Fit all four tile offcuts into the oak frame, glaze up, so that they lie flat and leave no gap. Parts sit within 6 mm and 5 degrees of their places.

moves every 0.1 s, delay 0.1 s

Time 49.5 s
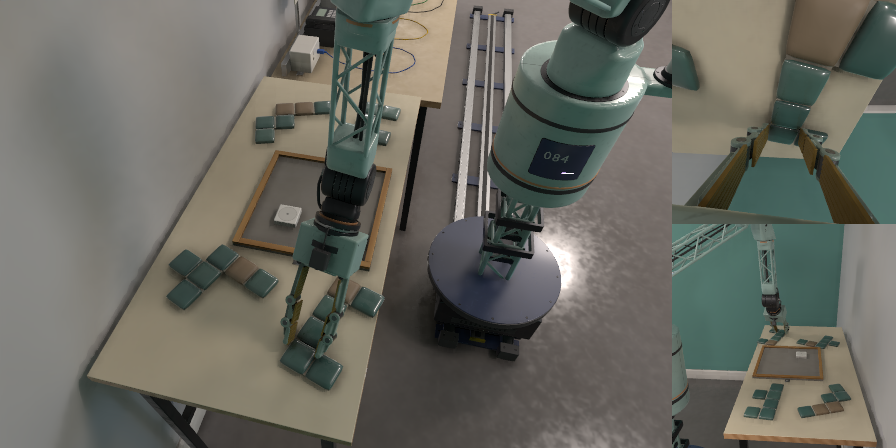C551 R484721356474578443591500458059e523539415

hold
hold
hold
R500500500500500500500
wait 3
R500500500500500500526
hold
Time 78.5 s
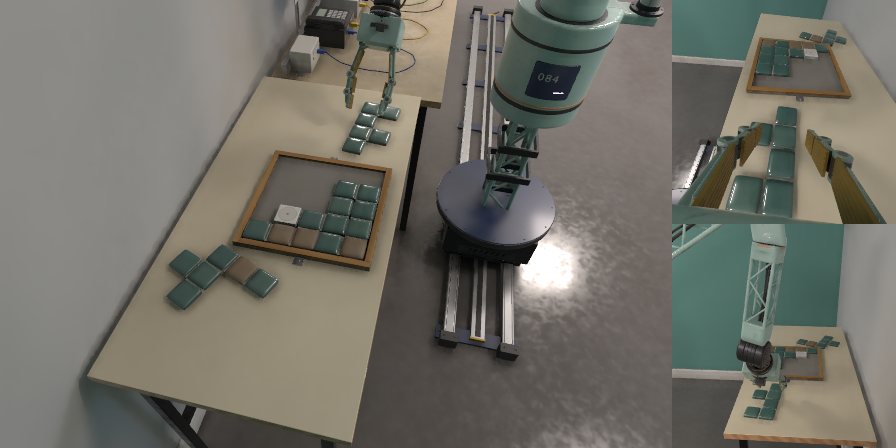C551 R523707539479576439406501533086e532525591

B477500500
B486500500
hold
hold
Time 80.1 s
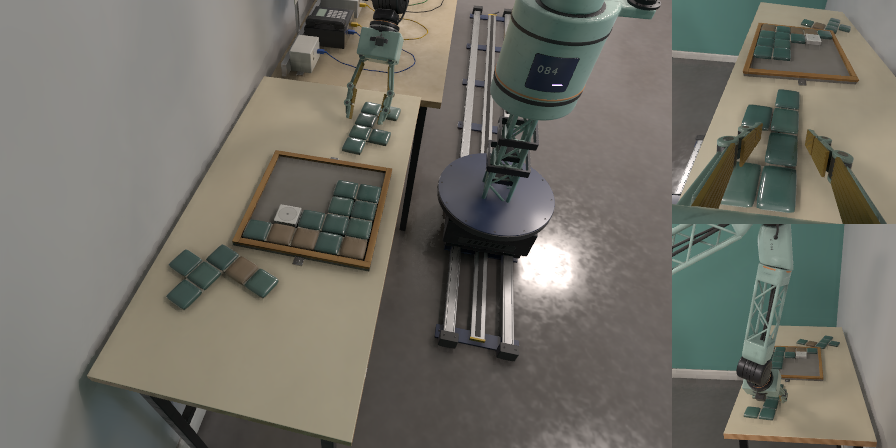C551 R522721540479576439406500533086e525539591

hold
R500500500
R500500500500500500460
R500500500500500500460
R500500500500500500460
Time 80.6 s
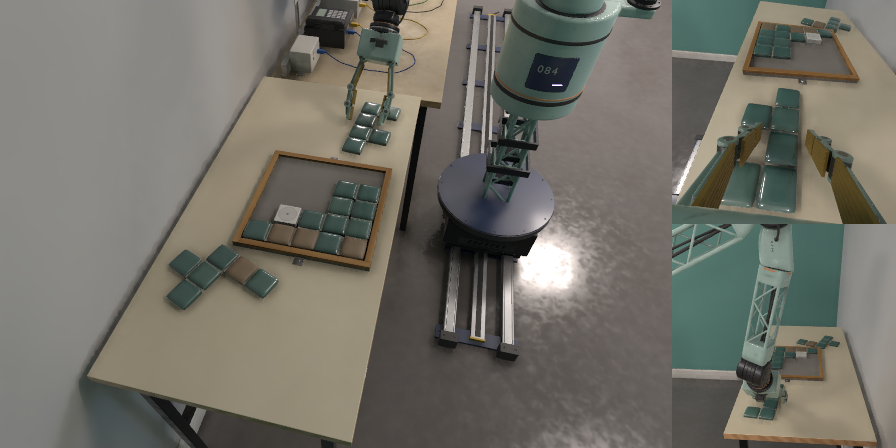C551 R522721540479576439406500533082e525540592

R500500500500500500463
hold
hold
hold
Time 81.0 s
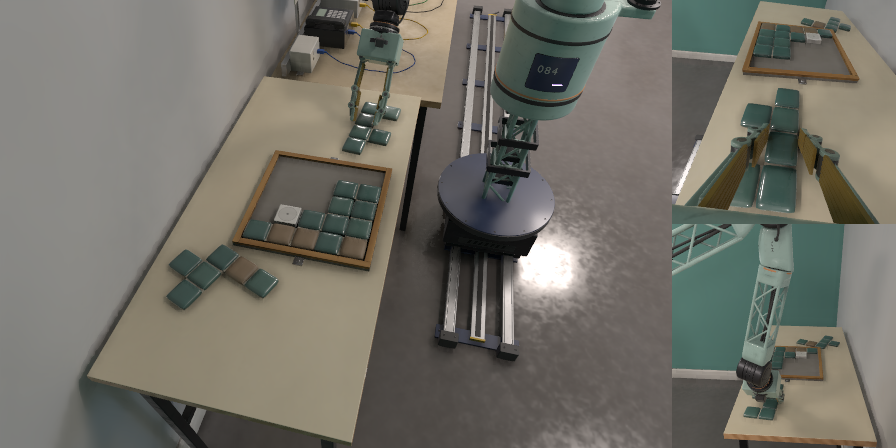C551 R522721540479576439406500533058e525540591

hold
R500494500
R500488500
R498481497
R494478494
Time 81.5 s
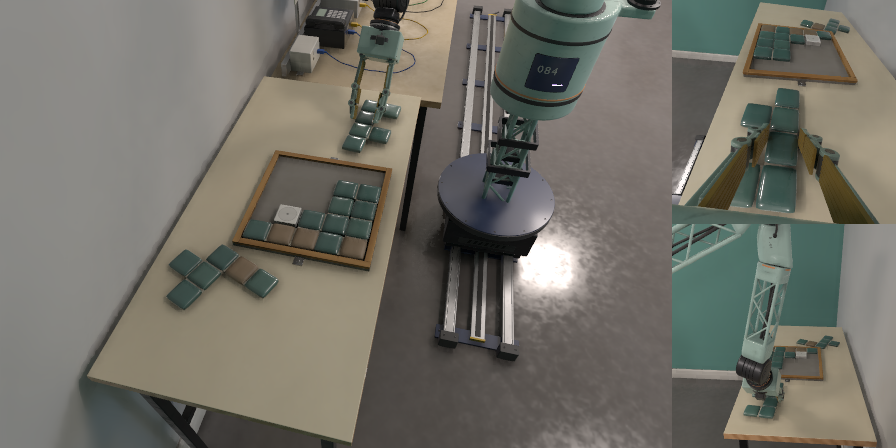C551 R522717539478577439406500533058e527535591

R485478485500499499500
R478479476
R469483467500498500500
R465486463
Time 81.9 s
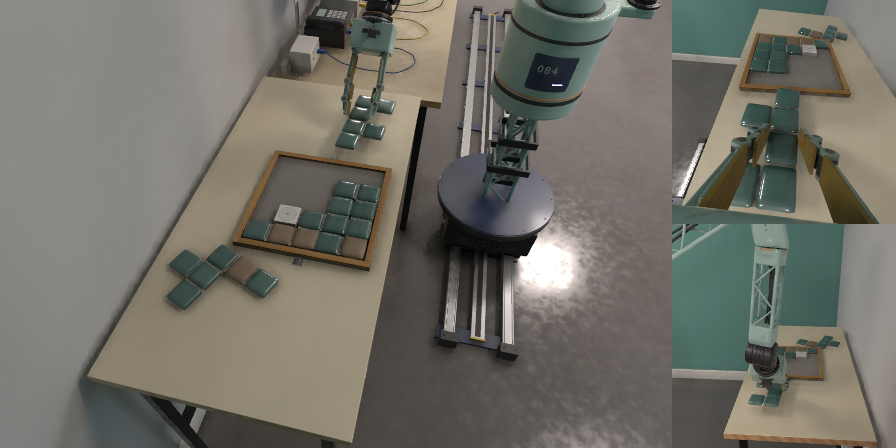C551 R514710530481578440405501531058e533526581

R463488461498499502500
R463490460498499502500
R463492460
R463494460499500501500
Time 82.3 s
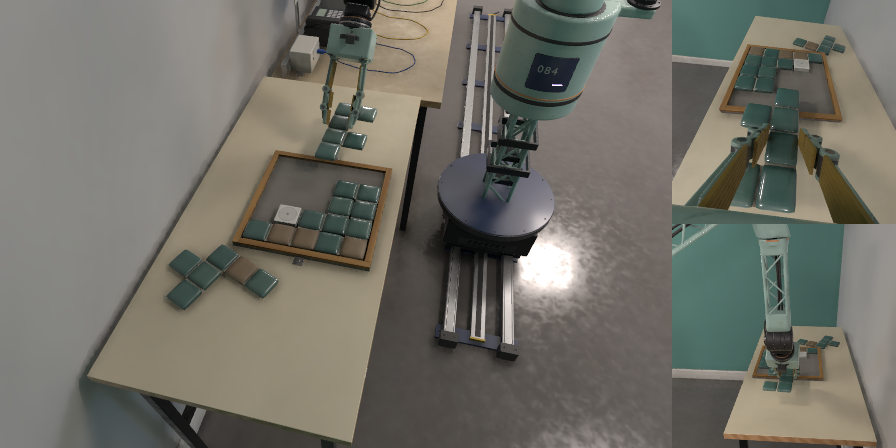C551 R498706514482577439404501529058e535525568

R463495460499499501500
R463496461
R463498461498499502500
R463499460
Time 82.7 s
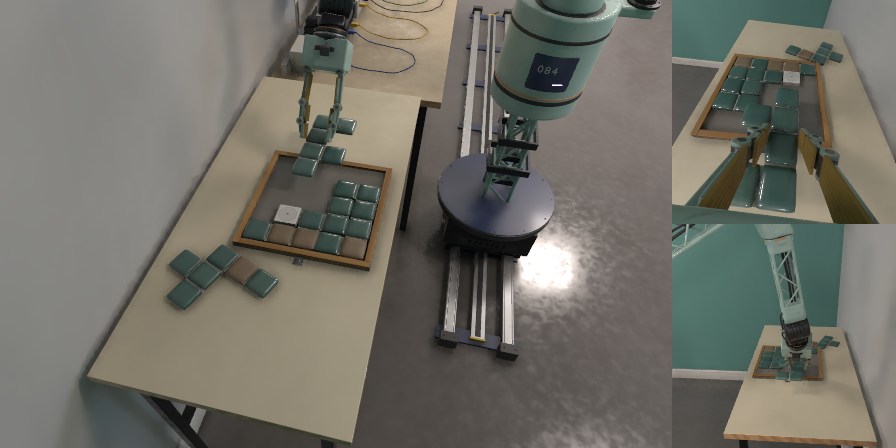C551 R483705497484578439403501526058e534528557

R463501461498500502500
R463503461499500501500
R466505464499499501500
R471508469
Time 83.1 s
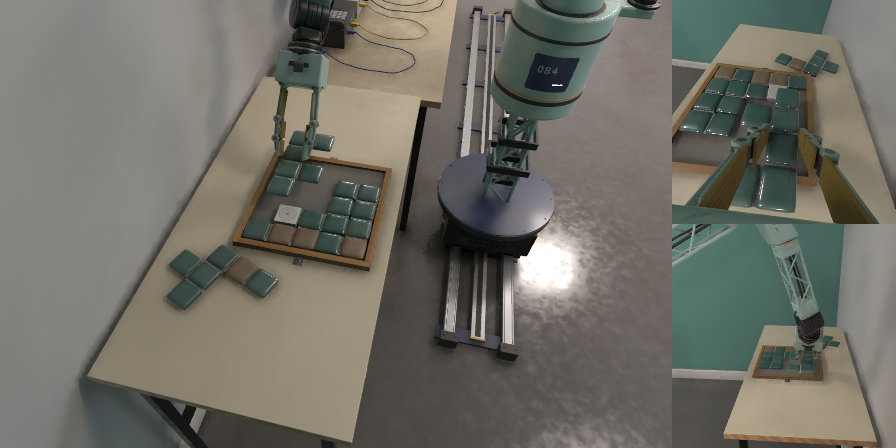C551 R468707481487578439403501523058e532537548

R478510477
R486510485
R493508493498501502500
R497506499
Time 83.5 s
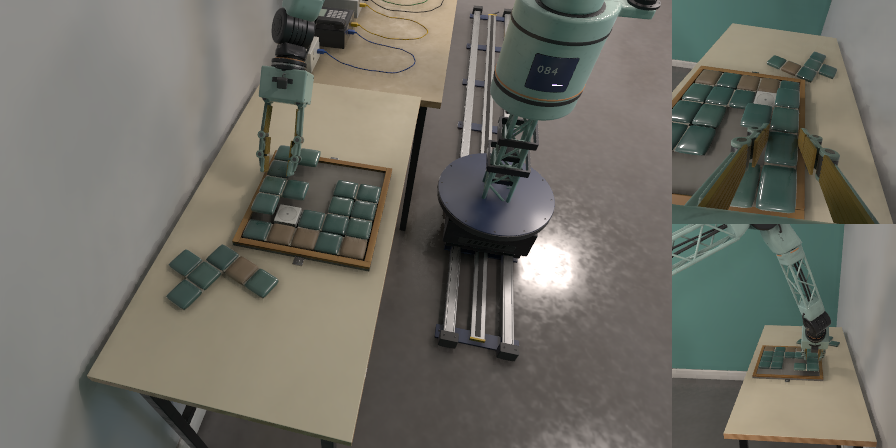C551 R461711473485577438403500523058e530544543

hold
hold
hold
R500499500
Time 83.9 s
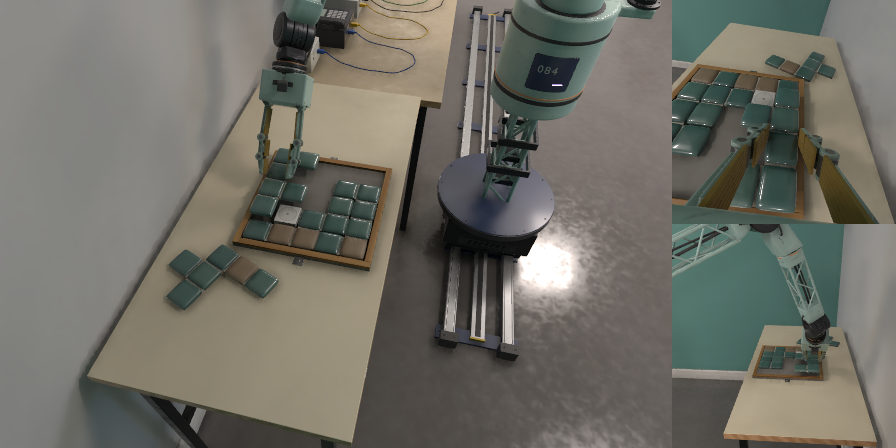C551 R460712474484577438403499524058e529545544

hold
hold
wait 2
R500501501499499499500
R500503501
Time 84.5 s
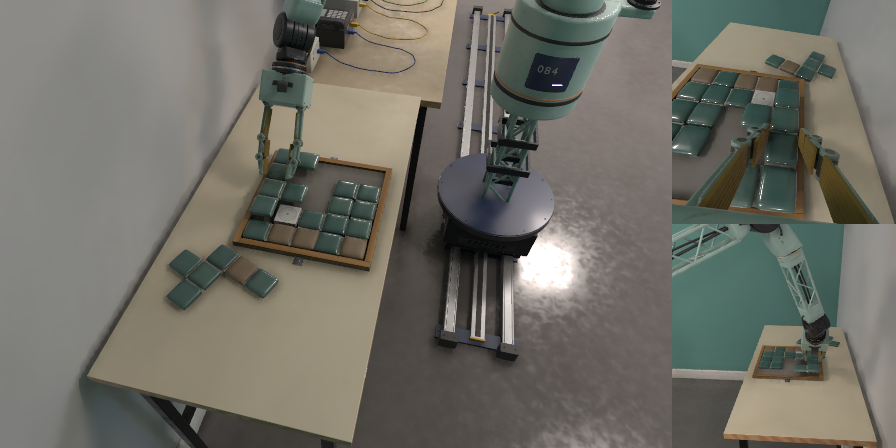C551 R460713473484577438403500524058e529545544

R500504501
R501504500
R501504500
R501504500
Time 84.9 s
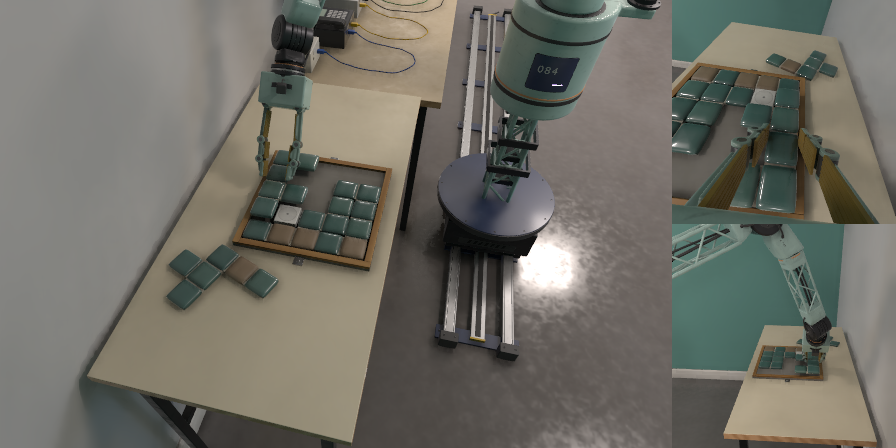C551 R460715474485576437403500523058e528547544

R501504500
R501504501
R500504501
R500503501
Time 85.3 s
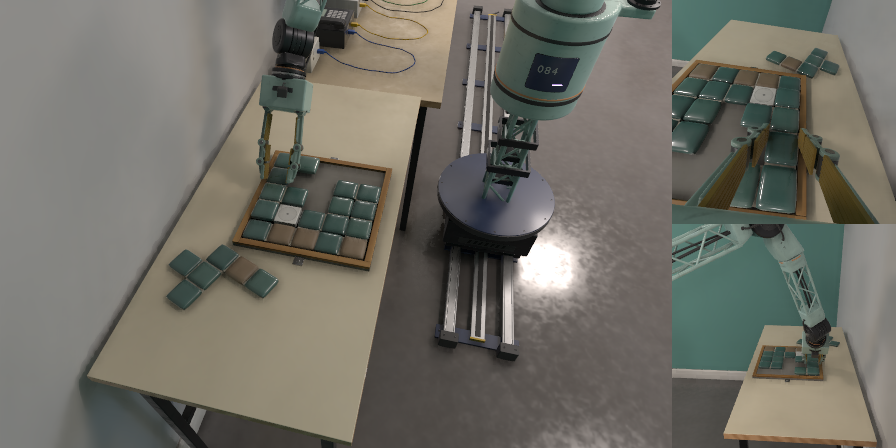C551 R461717473485576437403500523058e527549543

hold
hold
R500501500500500499520
hold
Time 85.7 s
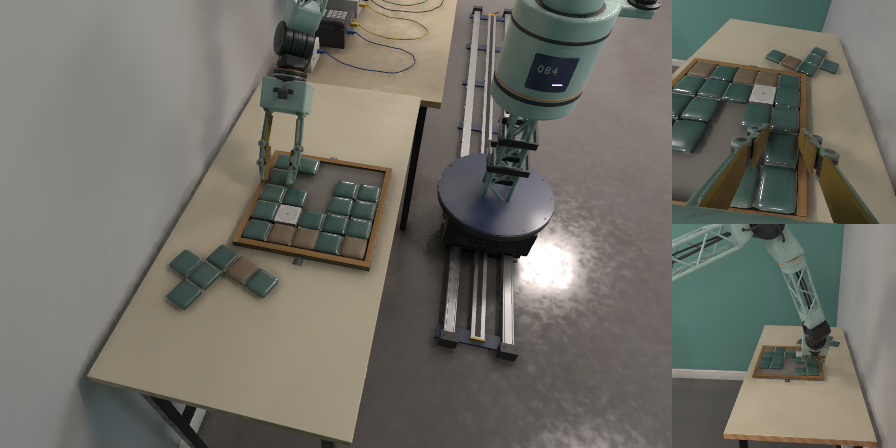C551 R460718474485576437403500523058e527550543

hold
hold
hold
hold
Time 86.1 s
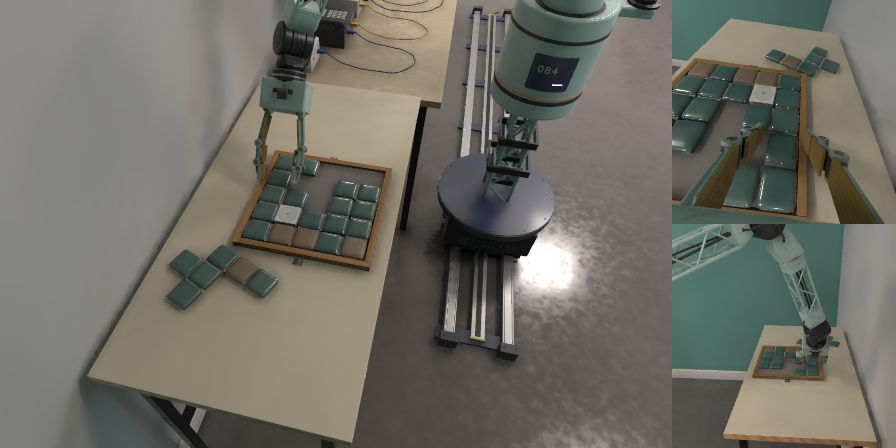C551 R460718474485576437403500523078e527550544

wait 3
R500501499
hold
hold
R500490499
R499479498
R495467492500501500500
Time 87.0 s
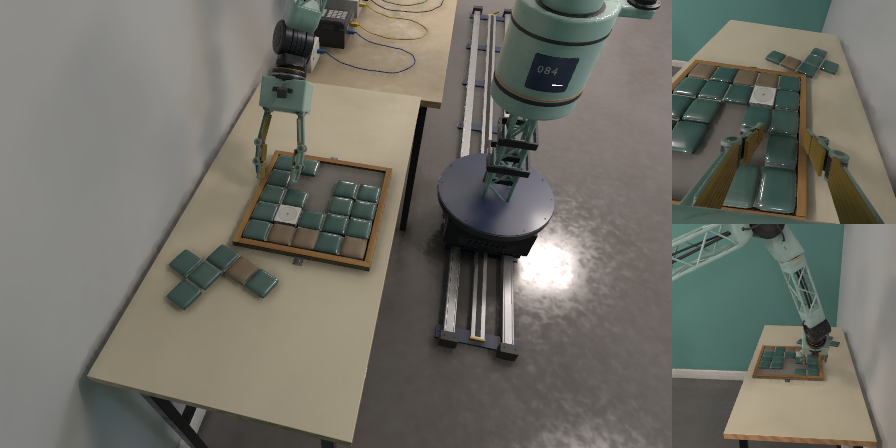C551 R460714473485576437403500523078e528547544

R490464483500503500518
R482467470499506500500
R477474461499508500540
R473483455499508501540
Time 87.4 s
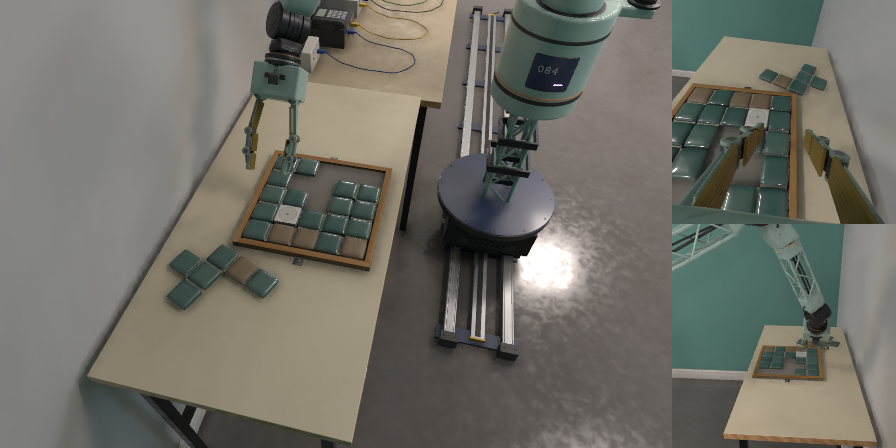C551 R454701462481576437405501530092e533540538

R472488454499509501540
R471493454498509502539
R470497452498510502527
R471501452498510503500
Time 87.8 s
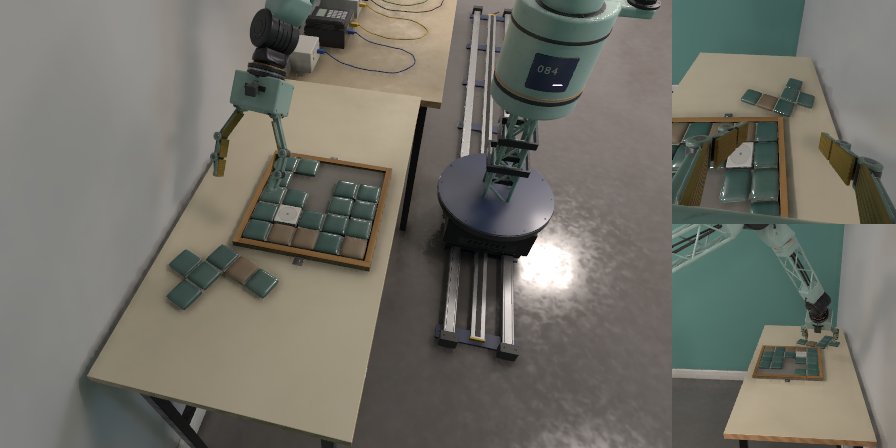C551 R442698444474575440409502541147e535545527

R471503452498510503500
R471508453498509503500
R470511453498509503500
R473515457498508503500
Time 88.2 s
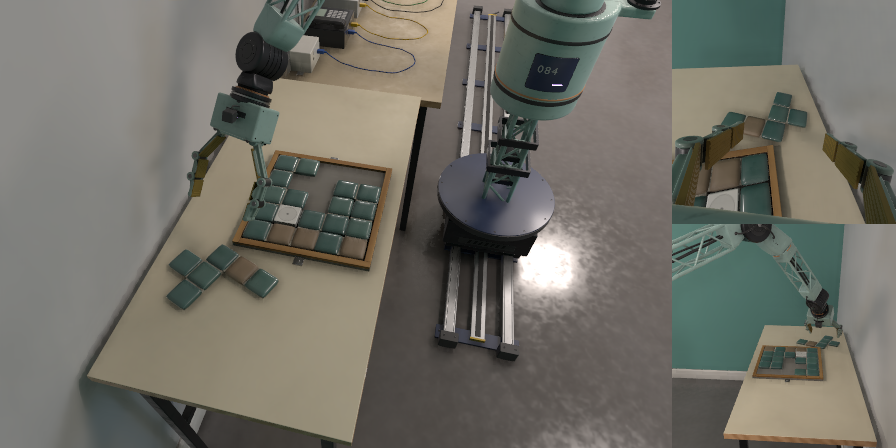C551 R430700425467575442414502552147e535558515

R476517463498507503500
R482516472498505503500
R487514481498504503500
R492510489
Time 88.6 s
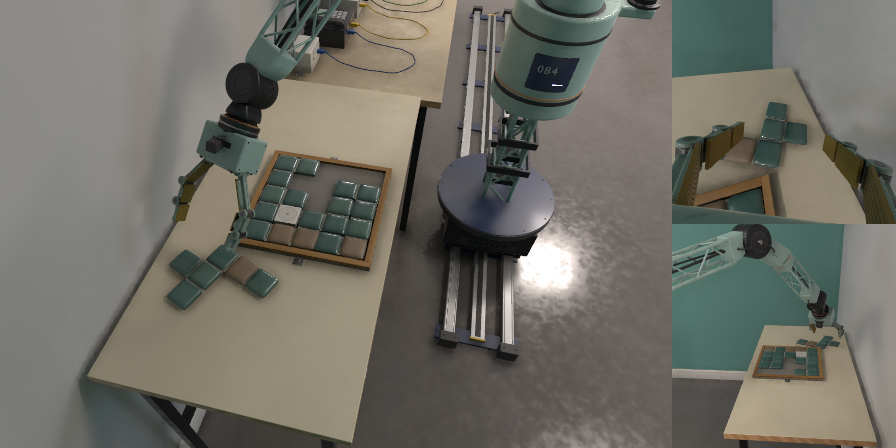C551 R423707413462574444418501557147e535571507

R495508495
R497504497
hold
hold
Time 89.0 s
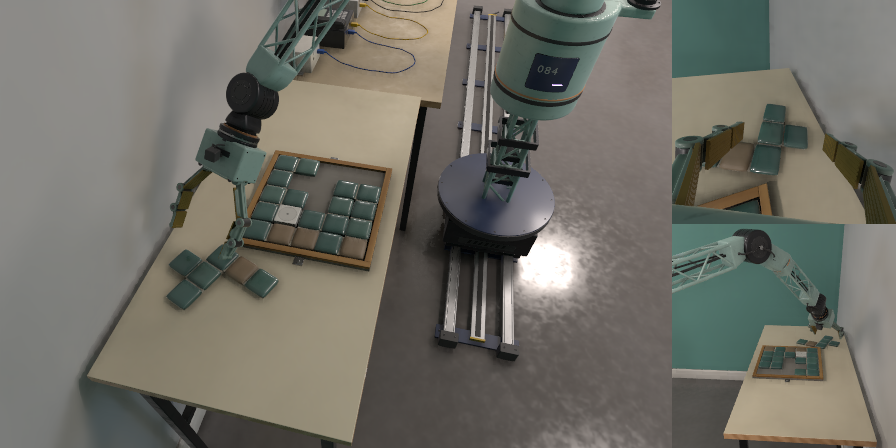C551 R422709411460573444419501558147e535574506

hold
hold
R496506495
R492512490500500501500
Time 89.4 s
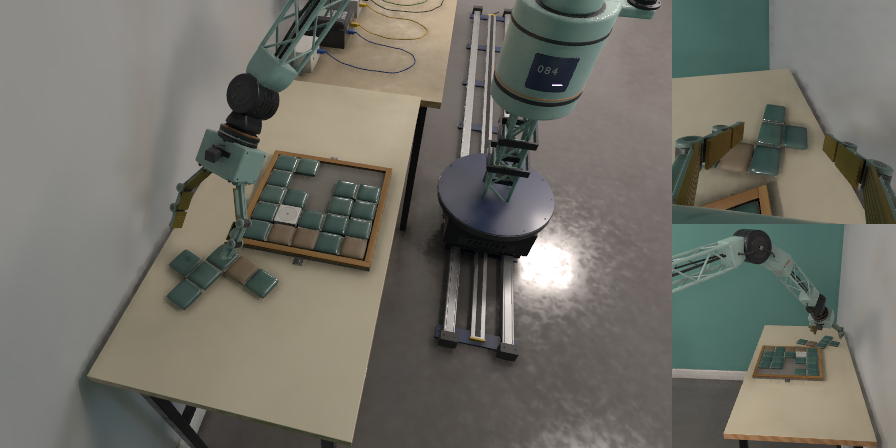C551 R422709411460572444419500558147e535575506

R490522489
R492525491499500501500
R494523494
R496519496
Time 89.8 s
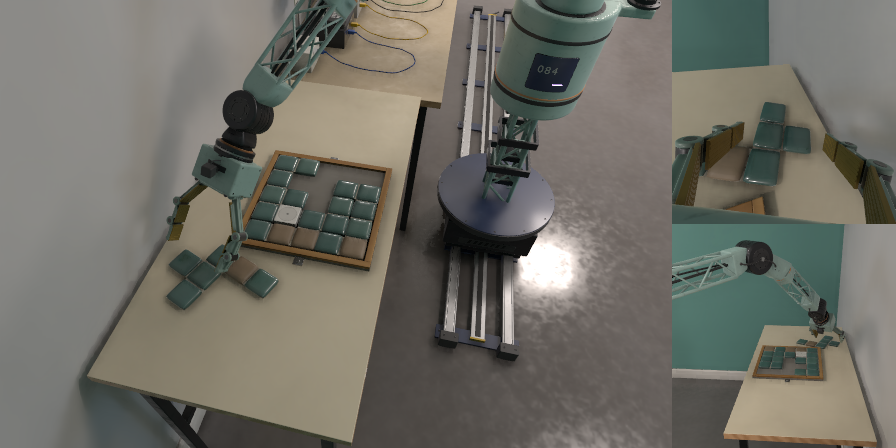C551 R419719407460573444419500558147e533587504

R498512498
R499507499
hold
R500501500
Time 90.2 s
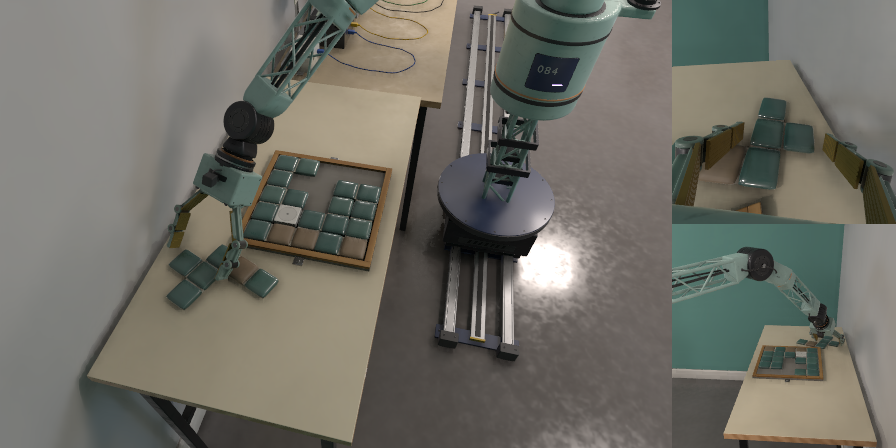C551 R418722407460572443419500558147e533590504

hold
R500501500500500500460
hold
R500500500
hold
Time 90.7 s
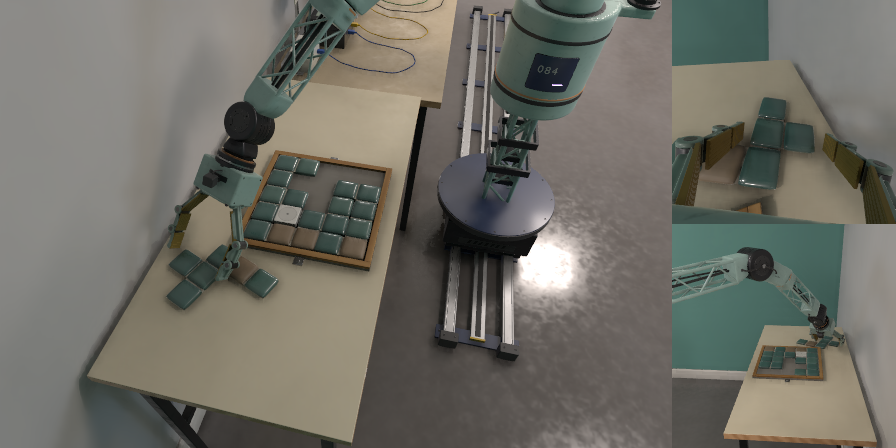C551 R418723407460572443419500558137e533590504

hold
hold
hold
hold
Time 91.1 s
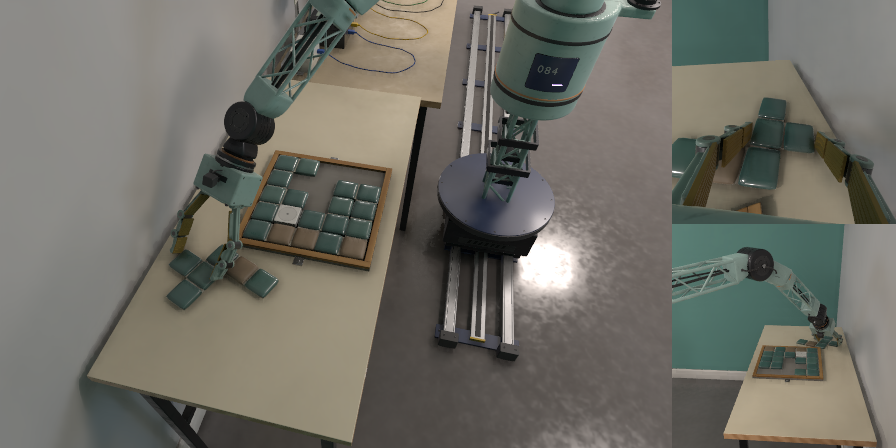C551 R418723407460572443419500558120e533590504

R500495500
R500489500
R501481502
R505477505
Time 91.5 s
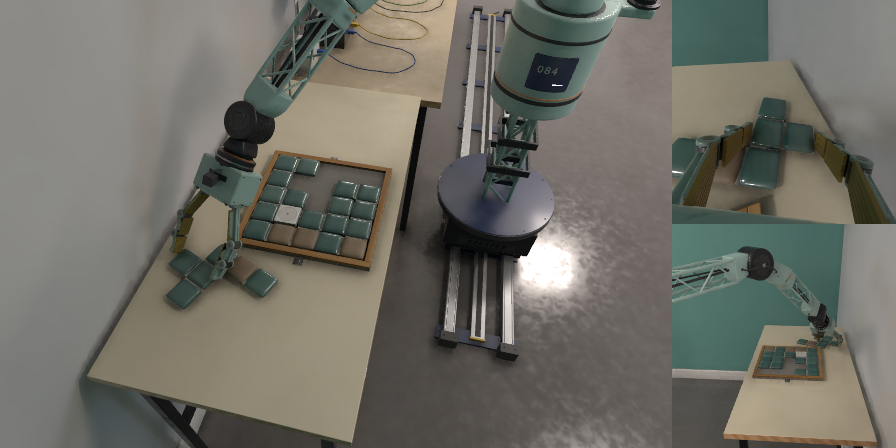C551 R418721407459572444419499558120e533587504

R512477513500498499500
R519482519500496499500
R524484524499496498500
R528487528500495498500
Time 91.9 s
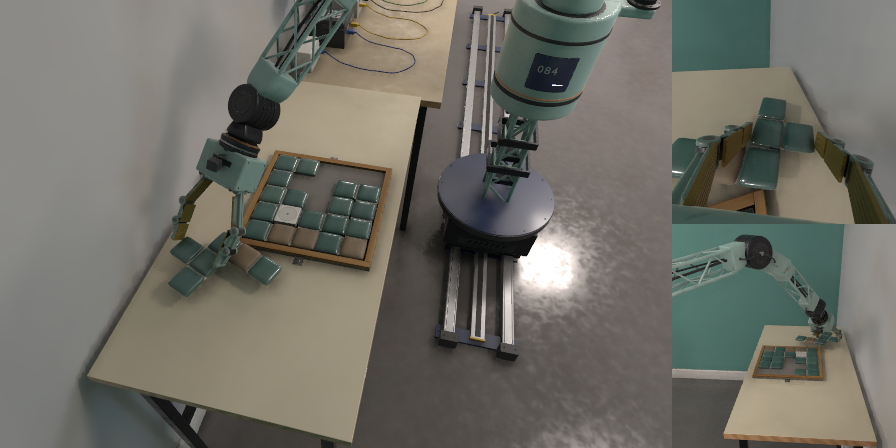C551 R423712412459571443417498556120e534573507

R533489533500494498500
R537490536500493497500
R538492538500493497500
R540493538500492497500
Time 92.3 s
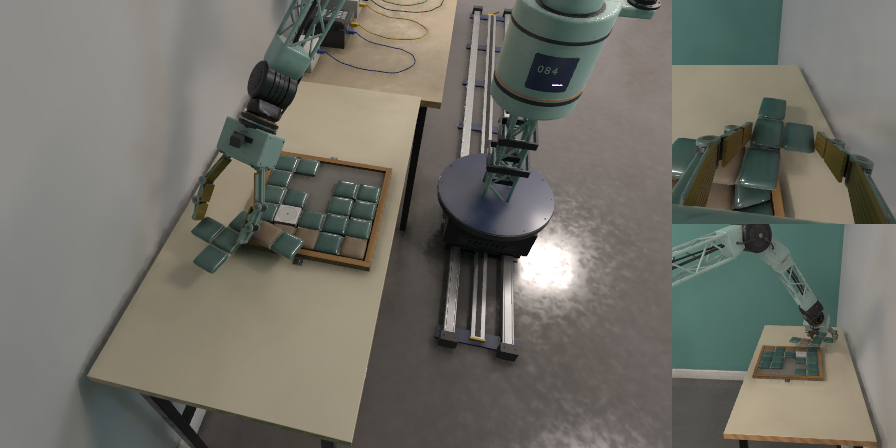C551 R436708426463571440414498550120e535558515

R540494539500492497500
R540496539500492497500
R540498538501493497500
R540498539500493497500
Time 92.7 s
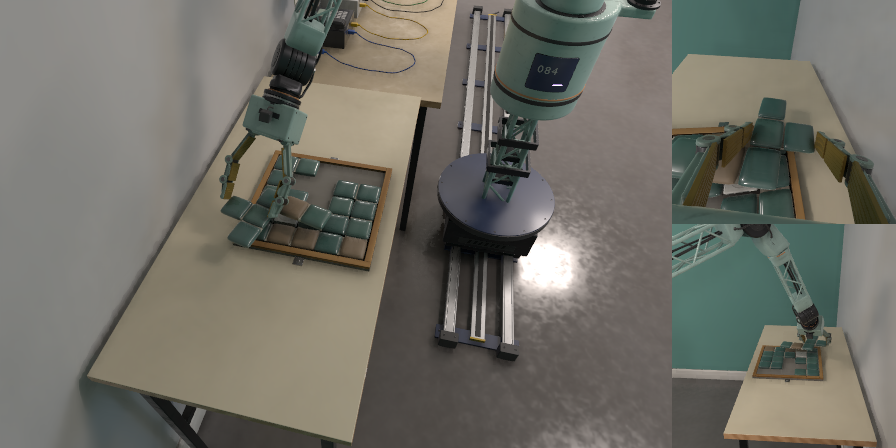C551 R452706442469571437409497542120e536546524

R540499539500492497500
R539501539500492497500
R539503538500492497500
R538505537500492497500
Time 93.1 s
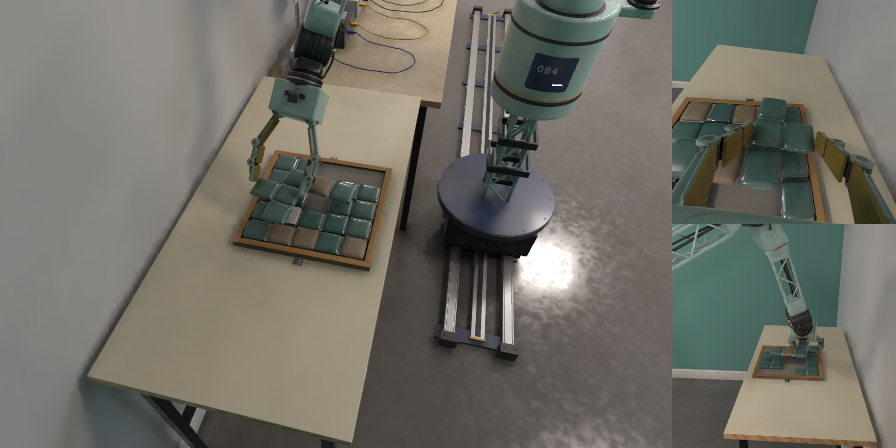C551 R468707458474571435406497534120e536539533

R535507535500493497500
R531510531500494497500
R523511522500495497500
R515511514
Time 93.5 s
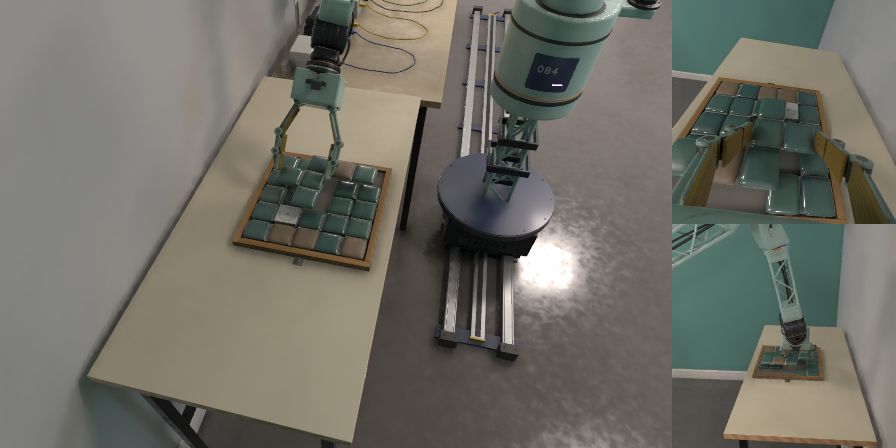C551 R481710471480572433403498526120e534538541

R508510508
R504507504500499498500
R502503501500499499500
hold
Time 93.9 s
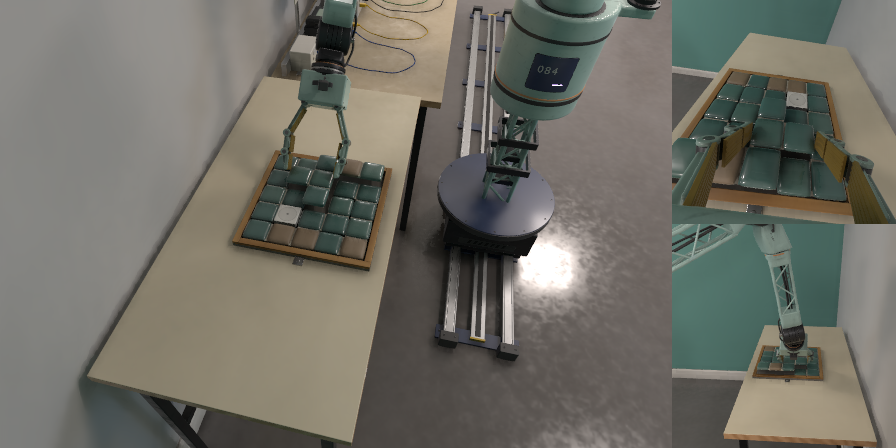C551 R484714474483572432403499524120e532540542

hold
hold
hold
R500500501500500498500
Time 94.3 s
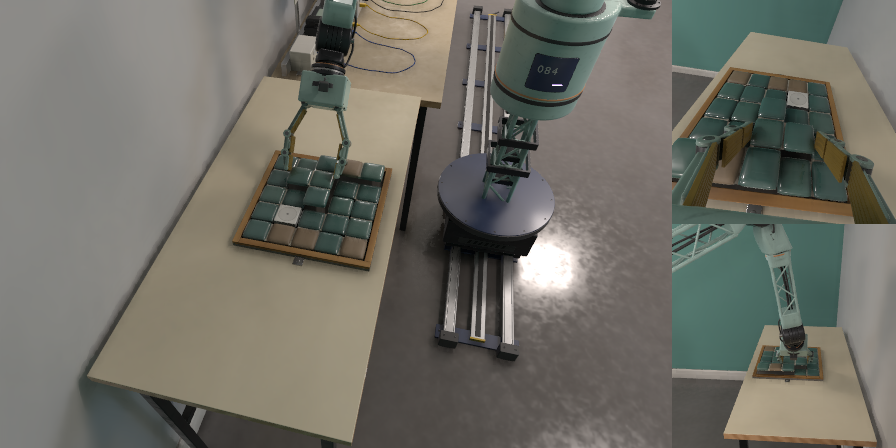C551 R484714474483572433403499523120e532540542

R500502501
R500504501499500498500
R501504501
R501504502
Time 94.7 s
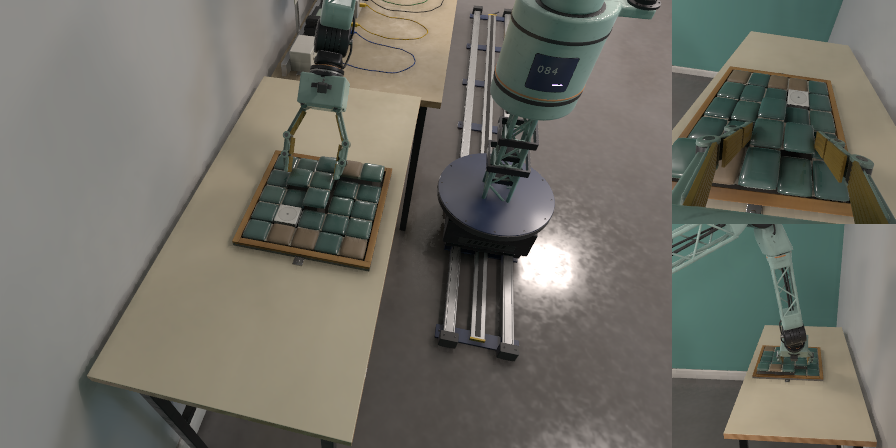C551 R484716474484572432403500523120e531542542

R501504501
R500504501500500498500
R500504500
R500502501
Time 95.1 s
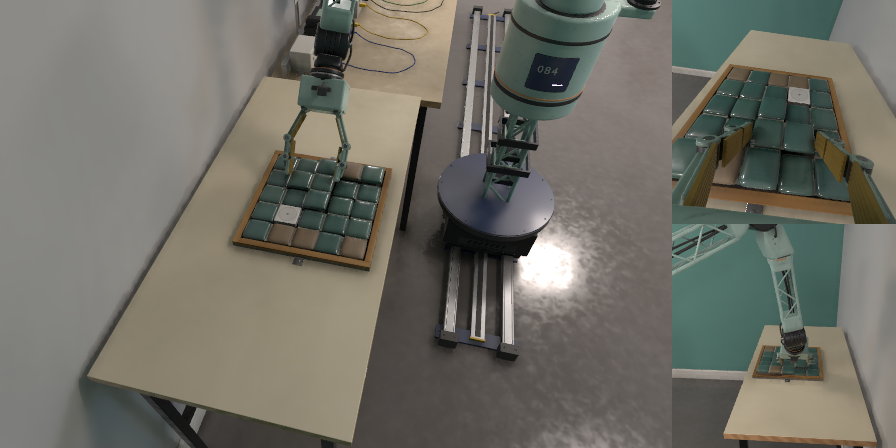C551 R484718474485572432403501523120e530544542

hold
hold
R500501500500500500513
hold
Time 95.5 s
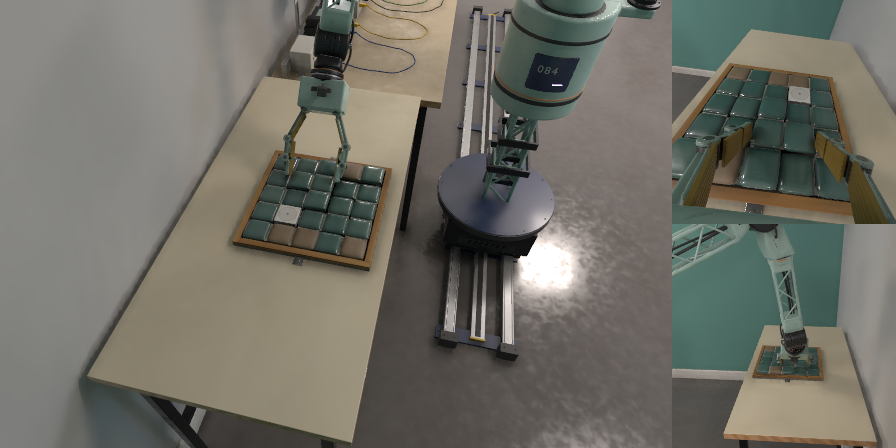C551 R484718474484572432403500523120e530544542

hold
R500500500500500498500
hold
hold
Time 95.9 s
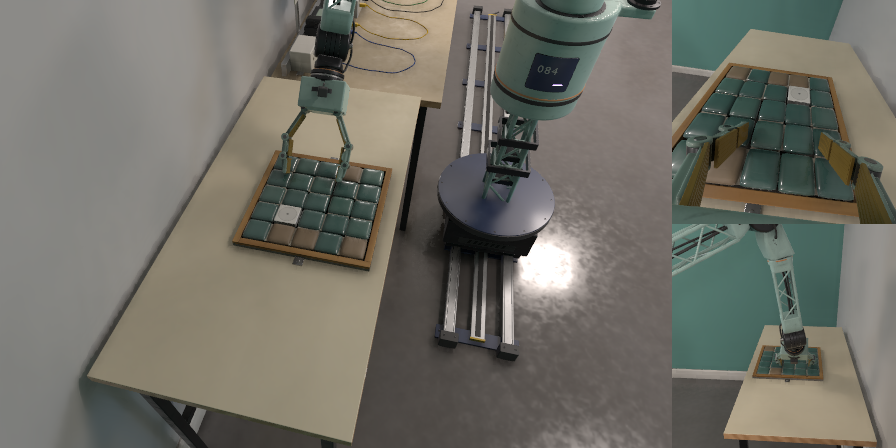C551 R484718474484572432403500523134e530544542

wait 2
R500490500
R501478501500500499514
R502464506
R503458513500500500540
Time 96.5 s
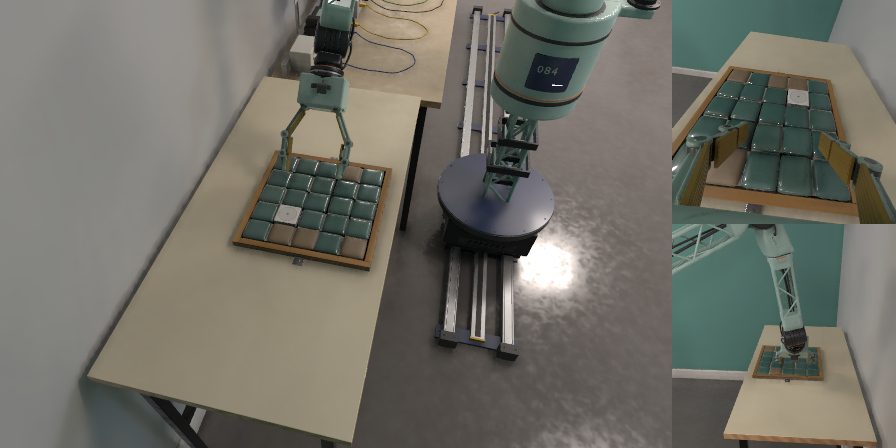C551 R484712475484572432403501523133e533537544

R504454521500500500540
R506454526500499499532
R506458527500499499500
R506463525
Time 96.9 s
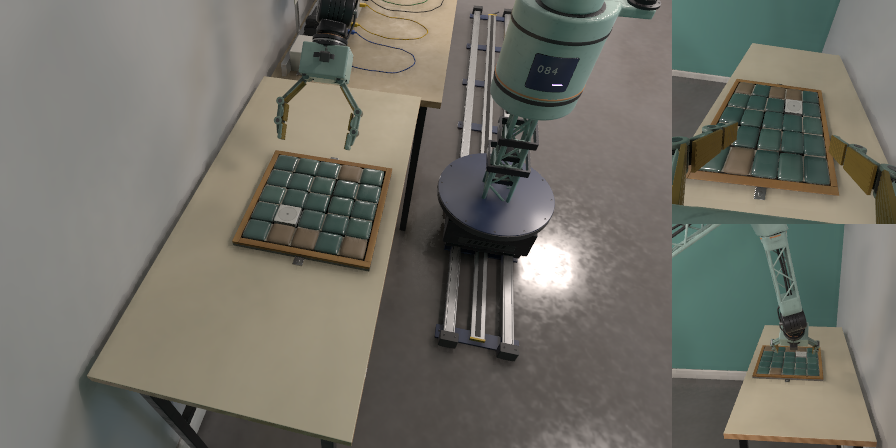C551 R486693484483572432403500524176e541520553

R505471518
R503479512
R501488507
R500493504
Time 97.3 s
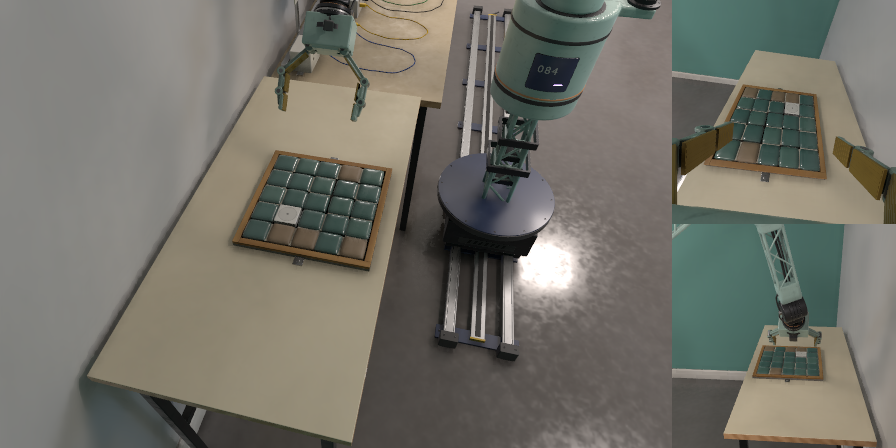C551 R488682491483572432403500524176e546512558

R501497501
R500499500
hold
hold
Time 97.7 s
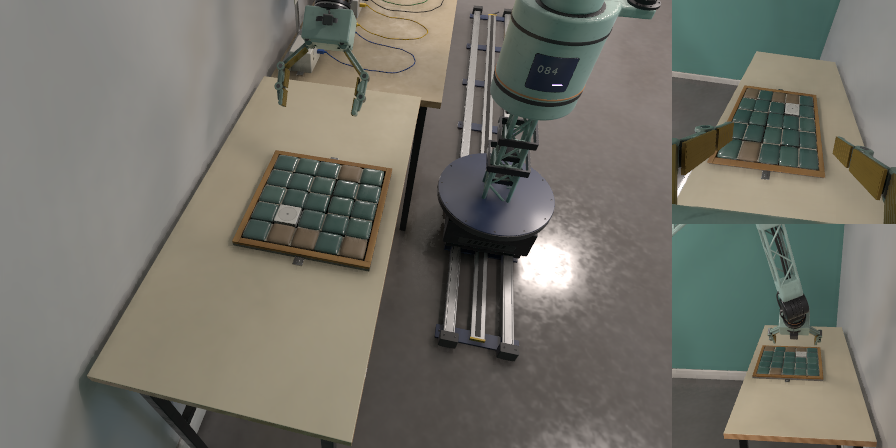C551 R488681491484572432403501523176e546511559

hold
hold
hold
hold
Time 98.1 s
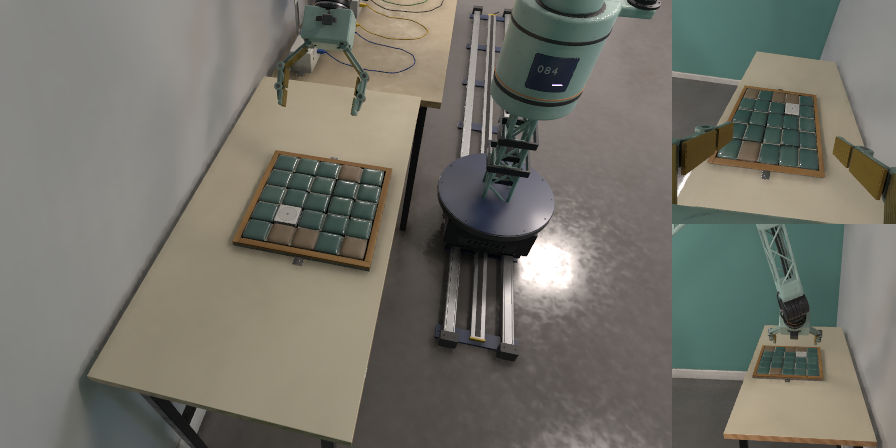C551 R488681491484572432403501523176e546511559

hold
hold
hold
hold
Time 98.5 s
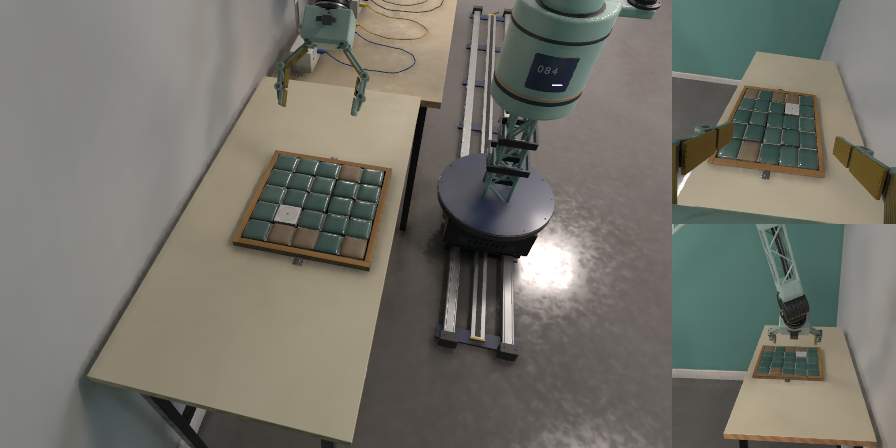C551 R488681491484572432403501523176e546511559

done
